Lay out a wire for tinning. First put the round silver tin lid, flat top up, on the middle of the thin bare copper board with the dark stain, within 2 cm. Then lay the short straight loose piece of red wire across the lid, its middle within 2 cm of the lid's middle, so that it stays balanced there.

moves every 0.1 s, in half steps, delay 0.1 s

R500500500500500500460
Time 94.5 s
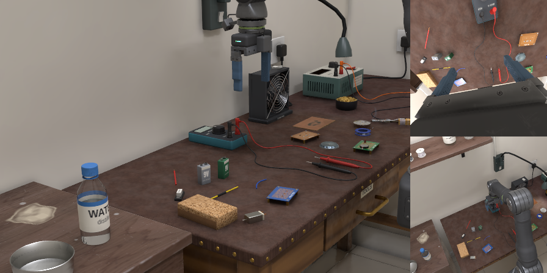C518 R525594632500600500562500579110

R510508505500500500460
R529520510500500500460
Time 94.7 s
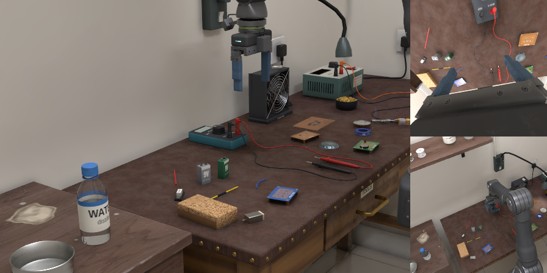C518 R525594632500600500562500579110

R553534516
R573548524
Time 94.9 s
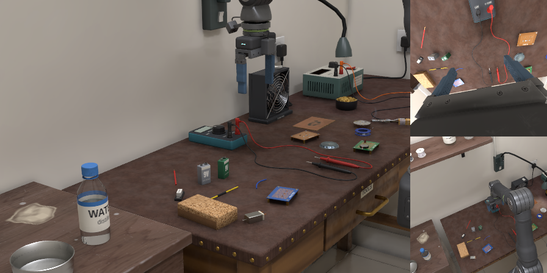C518 R529597634500600500562500579102

R583556529500500500474
R588558531
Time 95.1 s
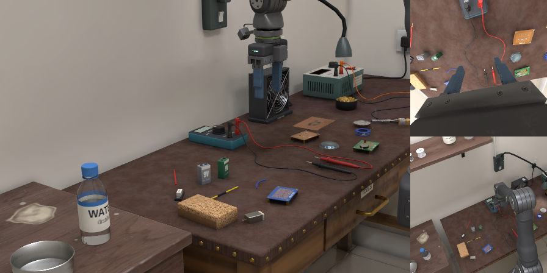C518 R538603636500600500562500579070

R591558532
R591560532
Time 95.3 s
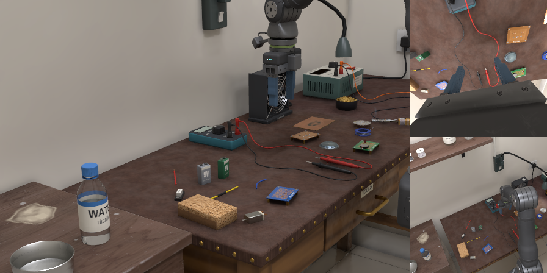C518 R547609640500600500562501579070

R590560530
R588560531
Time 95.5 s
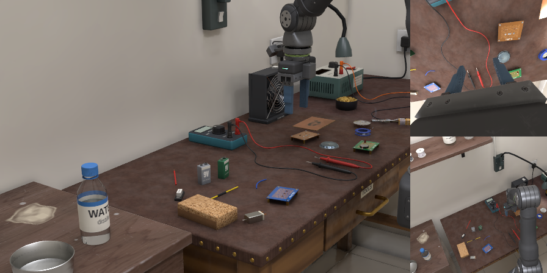C518 R556615643500600500562501579065

R588560529
R583562529
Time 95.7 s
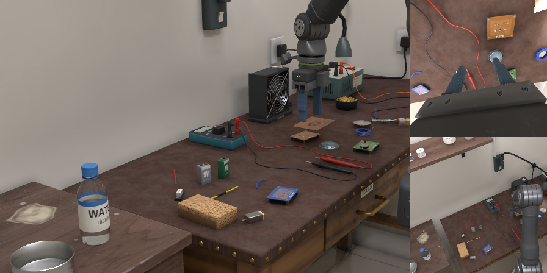C518 R566621646500600500562501579065

R563556521
R537546514
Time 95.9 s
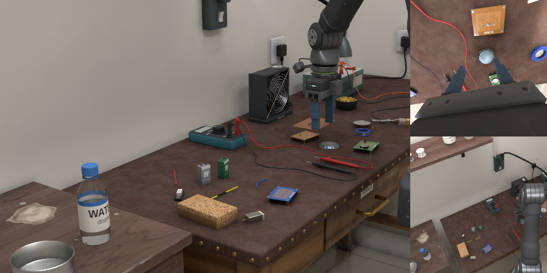C518 R574628649500600500562501579065

R517530506
hold
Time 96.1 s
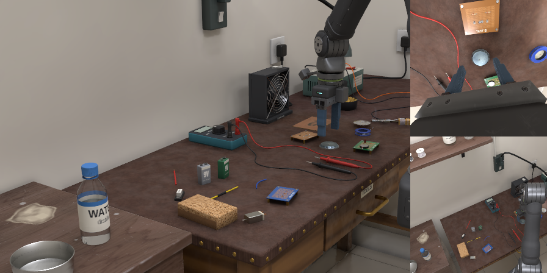C518 R577632650500600500562501579065

R501500502
hold
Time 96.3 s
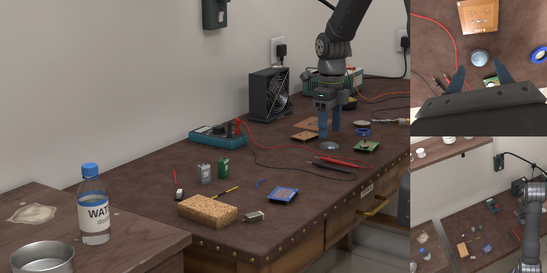C518 R578633650500600500562500579065

R500500500
R498510501
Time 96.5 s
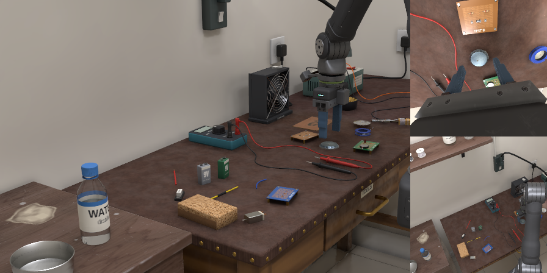C518 R578633650500600500562500579065

R499524503
R501534504
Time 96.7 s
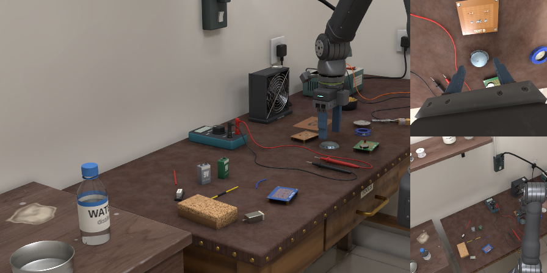C518 R578634651500600500562500579065

R501534502
R501528502
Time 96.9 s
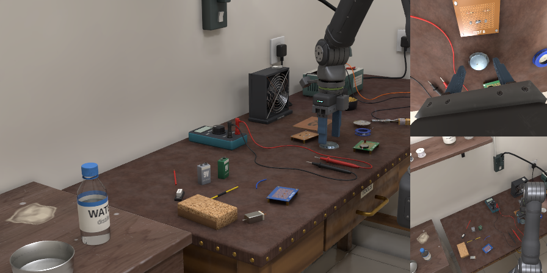C518 R578637651500600500562500579065

R500520500
R500512500
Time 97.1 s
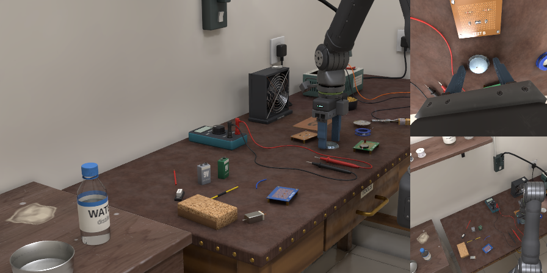C518 R578641651500600500562500579065

hold
hold
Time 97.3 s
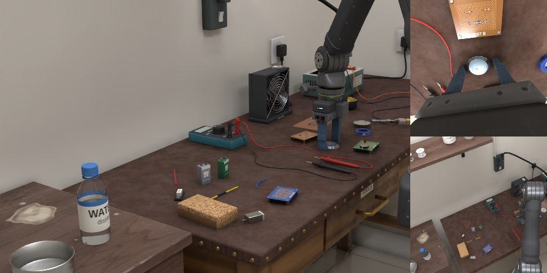C518 R578642651500600500562500579065

R500500500500500500482
hold
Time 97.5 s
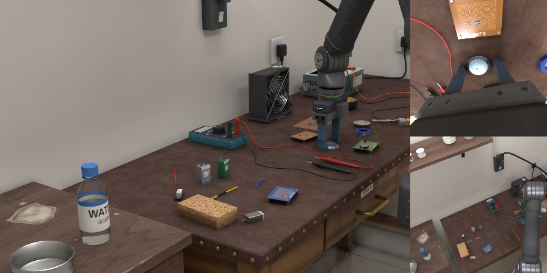C518 R578642651500600500562500579065

hold
hold
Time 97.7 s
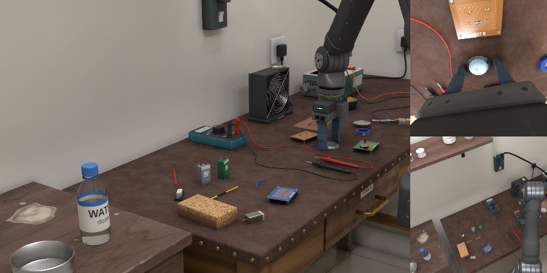C518 R578642651500600500562500579065

hold
hold
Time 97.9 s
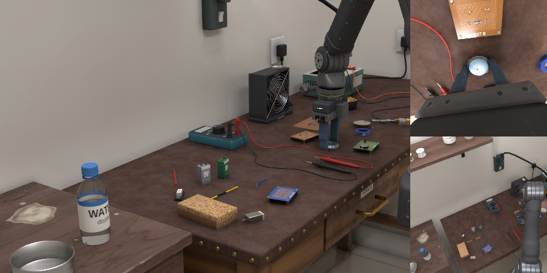C518 R578642651500600500562500579050

hold
R500492500
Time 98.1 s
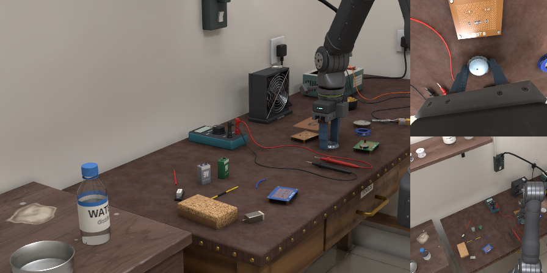C518 R578642651500600500562500579050

R500478500
R500470500
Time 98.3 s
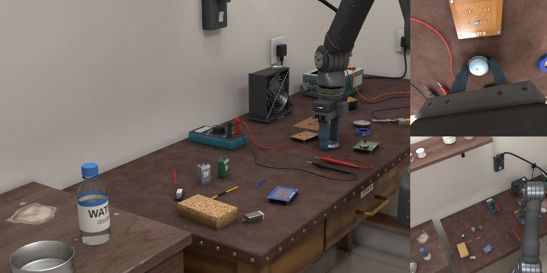C518 R578641651500600500562500579050

R500470500
R500480500
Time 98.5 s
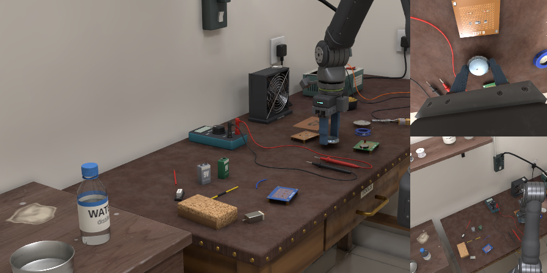C518 R578637651500600500562500579050

R500490500
hold
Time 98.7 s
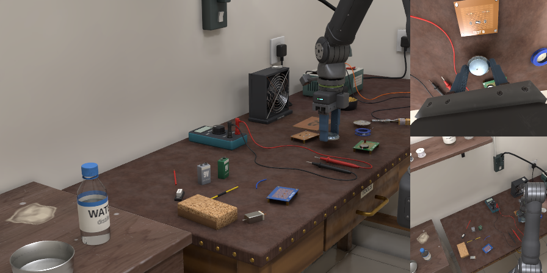C518 R578635651500600500562500579050

hold
R499500503
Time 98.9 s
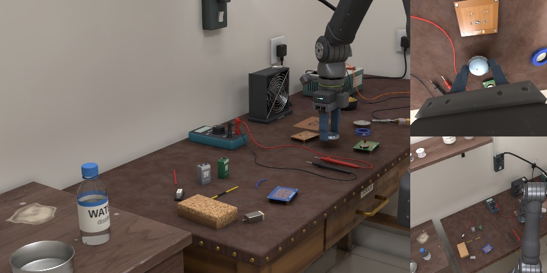C518 R578635651500600500562500579050

R499498522500502500500
R499496543500506500500
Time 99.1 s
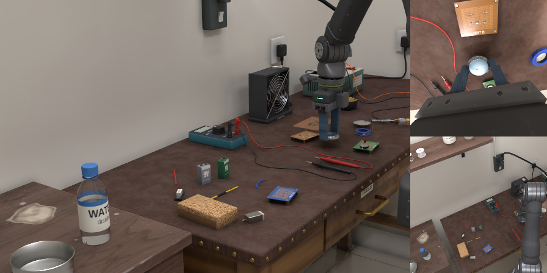C518 R578635651500600500562500579050

R499492571500516500500
R498490592500528500500
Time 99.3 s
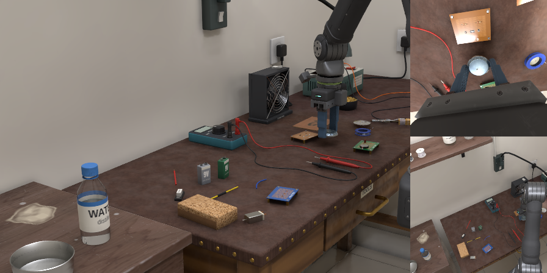C518 R577635657500600500564500577050

R498490603500534500500
R497490608502536499500
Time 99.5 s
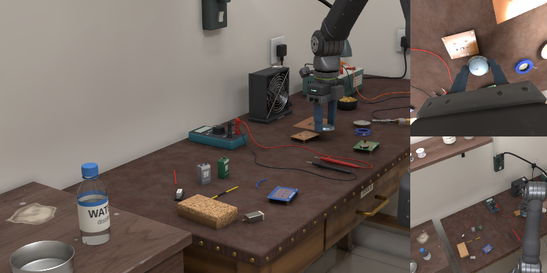C518 R577634667500600499572500569050

R498490610502536499500
R500492609502536499500
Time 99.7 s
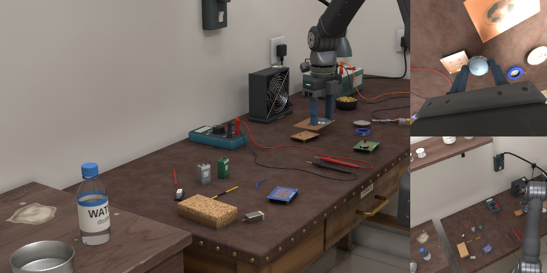C518 R577632679500600500581500559050

R498502603500534500500
R498514599501530502500
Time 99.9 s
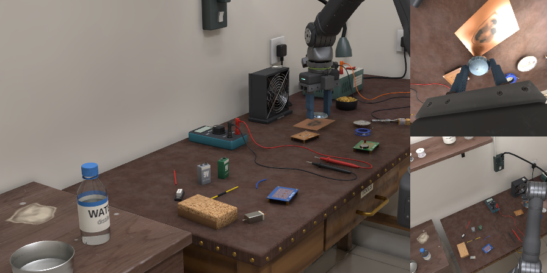C518 R577632690501600500588500548050

R498532573503518501500
R499542543502506499500
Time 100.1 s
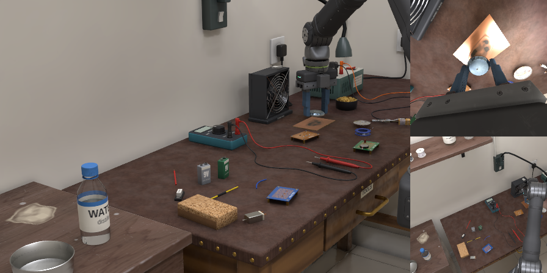C518 R577634700500600500592500538050

R498540518
R500530506
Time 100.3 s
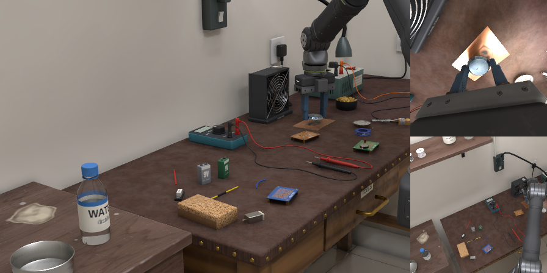C518 R577638704500600500593500537050

R500514500
hold
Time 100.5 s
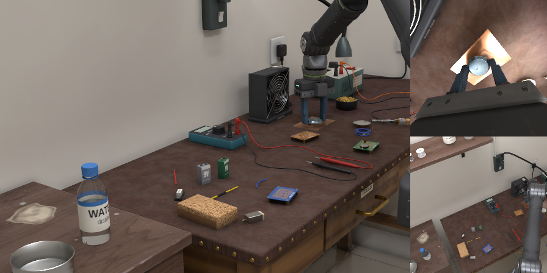C518 R577641704500600500593500538050

hold
R500500500500500500513
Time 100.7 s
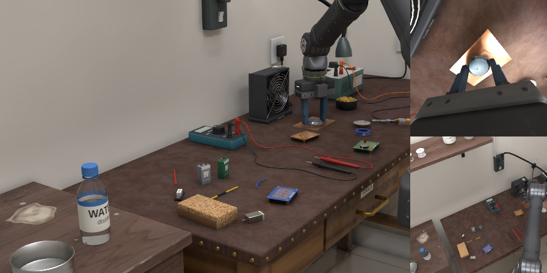C518 R577641704500600500593500538050

hold
hold
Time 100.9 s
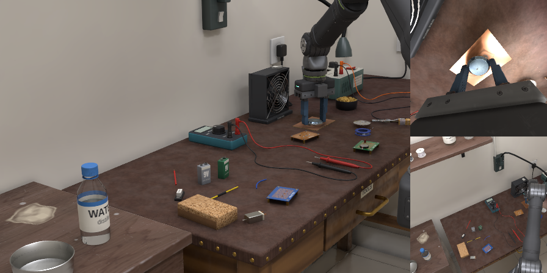C518 R577641704500600500593500538050

hold
hold
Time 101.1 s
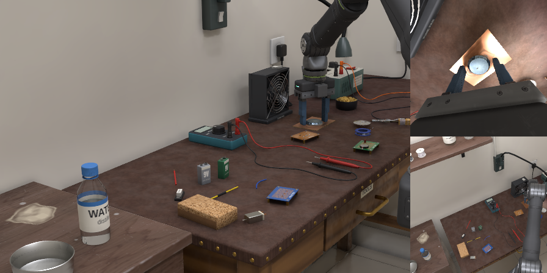C518 R577641704500600500593500538063

hold
R497478497
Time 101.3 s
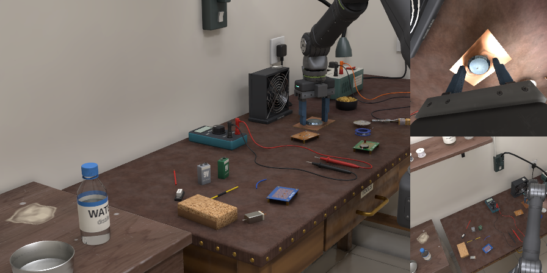C518 R577641704500600500593500538063

R493456492500502500461
R476440470
